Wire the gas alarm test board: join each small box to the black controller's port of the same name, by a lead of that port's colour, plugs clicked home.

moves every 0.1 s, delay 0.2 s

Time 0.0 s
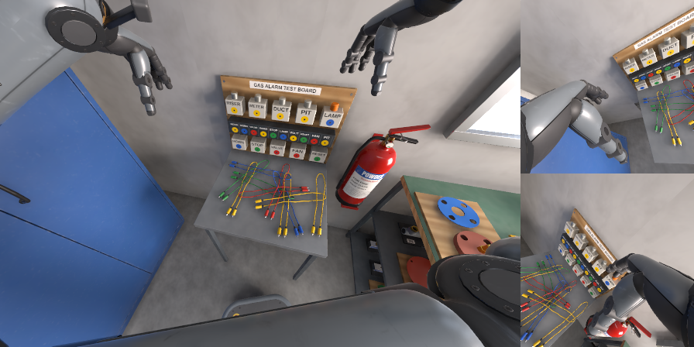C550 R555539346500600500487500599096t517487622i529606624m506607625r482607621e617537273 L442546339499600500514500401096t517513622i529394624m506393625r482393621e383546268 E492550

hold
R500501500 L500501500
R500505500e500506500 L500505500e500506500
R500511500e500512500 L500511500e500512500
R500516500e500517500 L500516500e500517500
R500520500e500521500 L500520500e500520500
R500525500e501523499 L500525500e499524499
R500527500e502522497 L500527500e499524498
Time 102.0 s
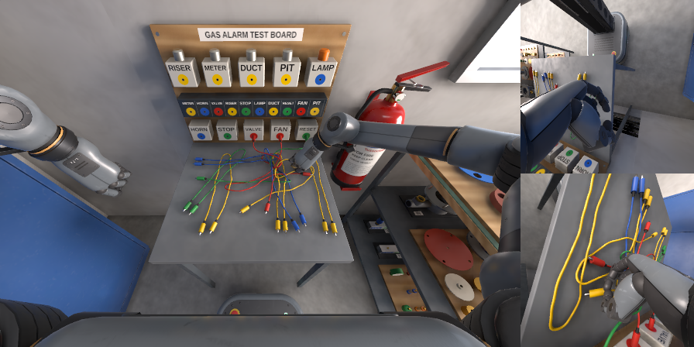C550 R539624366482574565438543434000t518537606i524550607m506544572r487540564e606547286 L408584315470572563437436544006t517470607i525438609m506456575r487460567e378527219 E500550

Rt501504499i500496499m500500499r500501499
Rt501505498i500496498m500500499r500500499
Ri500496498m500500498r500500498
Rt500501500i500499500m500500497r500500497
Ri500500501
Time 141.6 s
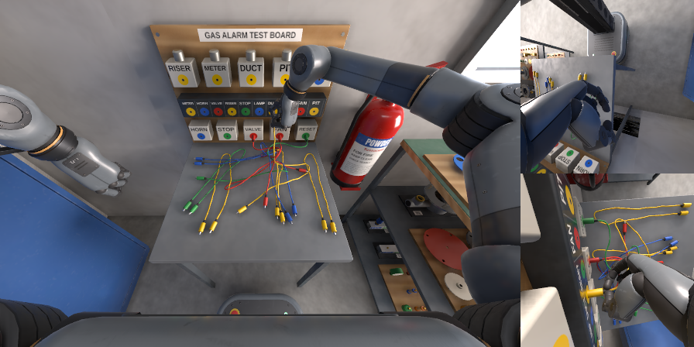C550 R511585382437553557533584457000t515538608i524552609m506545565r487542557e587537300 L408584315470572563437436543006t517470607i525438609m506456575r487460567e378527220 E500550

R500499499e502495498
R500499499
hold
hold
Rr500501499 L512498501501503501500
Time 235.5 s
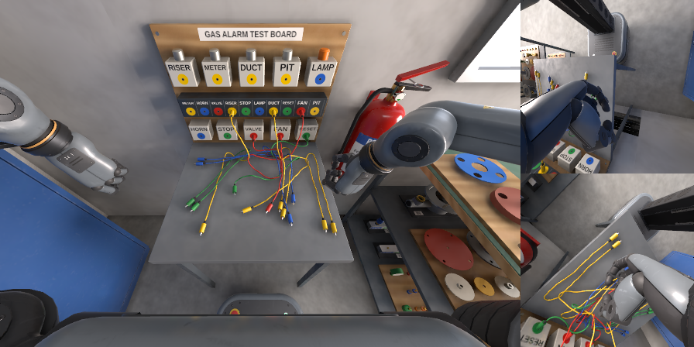C550 R552589323483555582479579443006t517530607i525562609m506544575r487540567e623526240 L408581315471572563437436544006t517470607i525437608m506456575r487460567e382517218 E500550

R528489491489533504500
R527490492491529502500
R527491492493523501500
R526493492495514501500
R523494493e501506481
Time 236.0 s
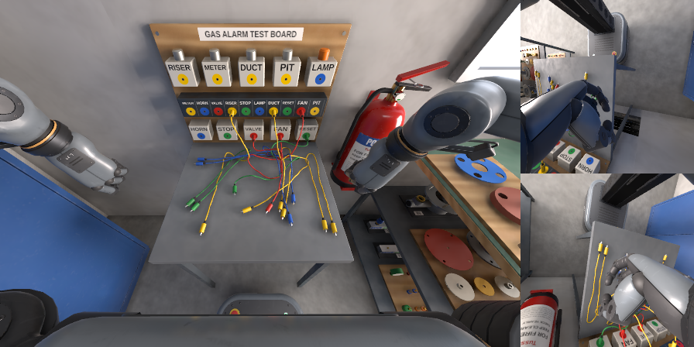C550 R569584318525570567441566453006t517530607i525562609m506544575r487540567e623526233 L408581315471572563437436544006t517470607i525437608m506456575r487460567e382517218 E500550

R514496496500501500500
hold
hold
R499500500
L502500500500499500500t500502500i500498500
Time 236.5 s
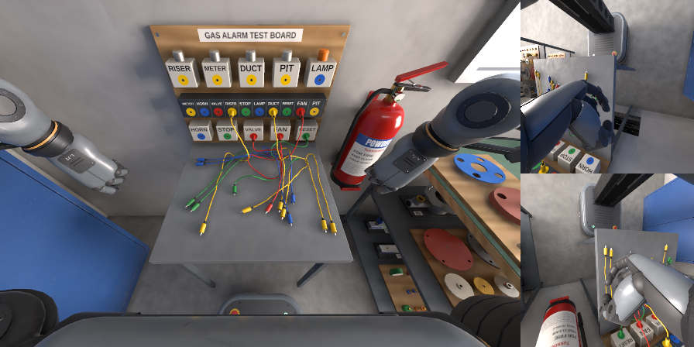C550 R577582315529572563436564457006t517530607i525562609m506544575r487540567e623528227 L408582315471572563437436544006t517470607i525437608m506456575r487460567e382517218 E500550

L512499503500497498500
L524500507500495495500
L534507511500491492500
L541514513500486488500
L545518513498483485500
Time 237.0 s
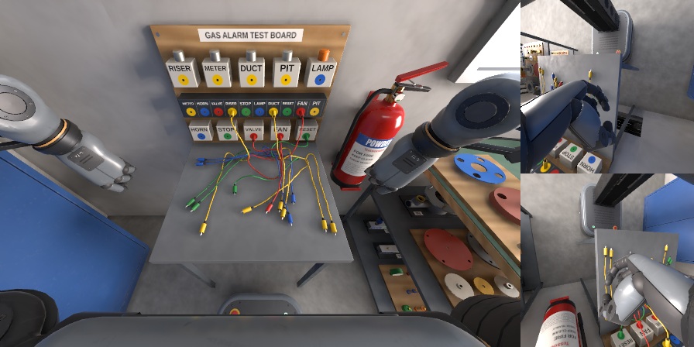C550 R577582315529572563437564456006t517530607i525562609m506544575r487540567e623528227 L415582317471573561431439540009t517471607i526435608m506456575r487460567e380519224 E500550

L547519514496481483500
L547521515495480481500
L547522514493480480500
L546522514491481480500
L544522514490482481500
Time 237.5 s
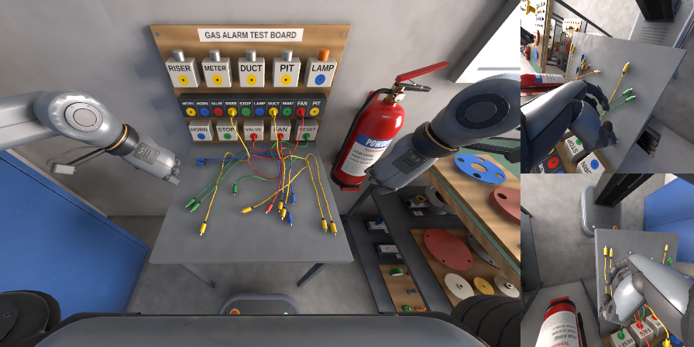C550 R577582315529572563437564456006t517530607i525562609m506544575r487540567e623528227 L440593324477586546407467515009t517471607i526435609m506456575r487460567e375532245 E500550

L543523514490484482500
L541522513490486484500e508524532
L537520511490488487500e508521528
L532517510492491490500
L527515508496495494500
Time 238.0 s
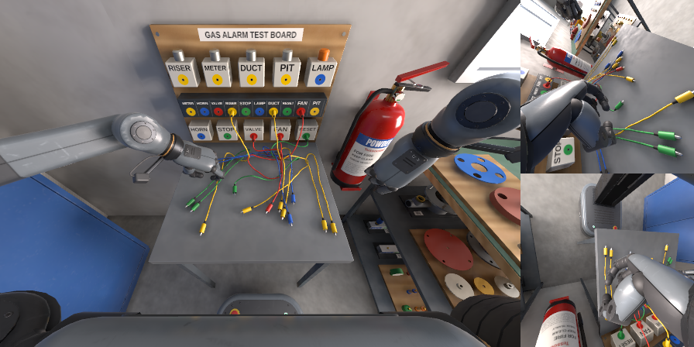C550 R577582315529572563437564456006t517530607i525562609m506544575r487540567e623528227 L465604330497597522401500488009t517471607i526435609m506456575r487460567e378546264 E500550

L522514506499498497500
L513515506
L505518507
L501517506
L500512504
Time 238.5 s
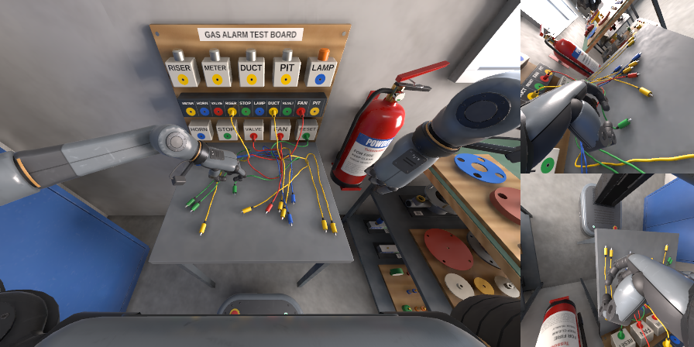C550 R577582315529572563437564456006t517530607i525562609m506544575r487540567e623528227 L476613334504599516402507481009t517471607i526435609m506456575r487460567e382554273 E500550

L500506502
hold
hold
L500503503494497500500t500498500i500502500
L500507506488494499500t501497499i500503499m500500499r500500499
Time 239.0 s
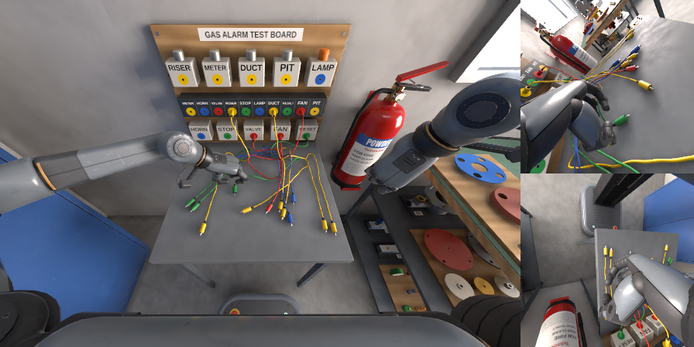C550 R577582315529572563437564456006t517530607i525562609m506544575r487540567e623528227 L476618336504599516402507481009t517471607i526435609m506456575r487460567e383556274 E500550

L500509507486492498500t500499500i500501500m500501500r500499500
L500510507486492498500t500497499i500503499m500500499r500500499
L500509506486492498500t501493497i500506497m500500497r500500497
L500509506486492498500t500501500i500501500m500499500r500501500
L500509506486492499500i500498502m500500501r500500501
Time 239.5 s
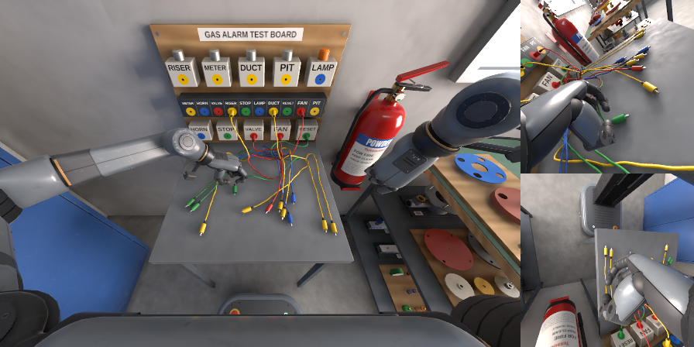C550 R577582315529572563437564456006t517530607i525562609m506544575r487540567e623528227 L476622338506600494405504468005t517469607i525438608m506456574r487460566e388560279 E500550

L500509506487493499500t499504502
L500510503493496499500
L500511499
L500511497500500500500
L500509498
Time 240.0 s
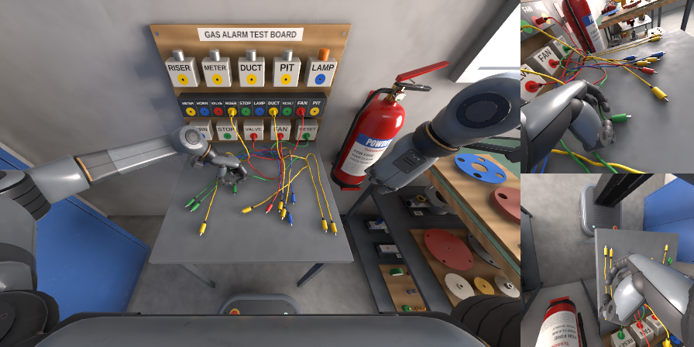C550 R577582315529572563437564456006t517530607i525562609m506544575r487540567e623528227 L477627340510596475409498458006t517470607i525438609m506456575r487460567e391564282 E500550

L500506500
L500504500
hold
Lt500500501
Lt500497501i500502500
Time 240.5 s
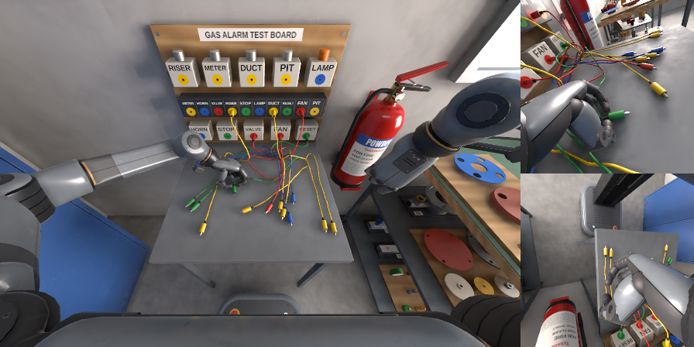C550 R577582315529572563437564457006t517530607i525562609m506544575r487540567e623528228 L477630340510596475409499458006t517470607i525438609m506456575r487460567e391566282 E500550

Lt500495501i500505500
Lt500496501
Li500505500
Lt499498501i499505500
hold
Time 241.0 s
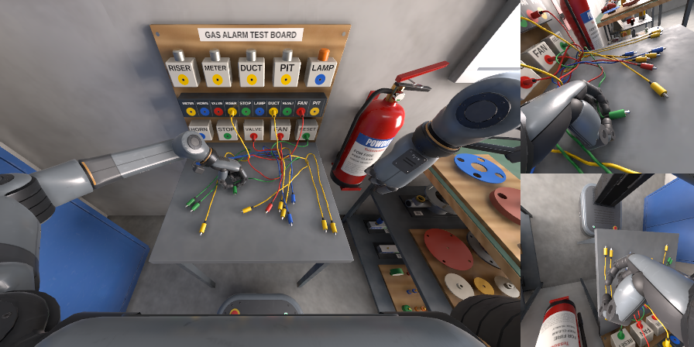C550 R577582315529572563437564456006t517530607i525562609m506544575r487540567e623528228 L477630340510596475409499458000t518466607i525443609m506456575r487460567e391566282 E500550

Lt499498501i499505500
Lt500499500i500503499
Lt501492497i500508495m500500497r500500498
L499504500t502486494i499513491r500500497
L499503500t502485494i499513491m500500497
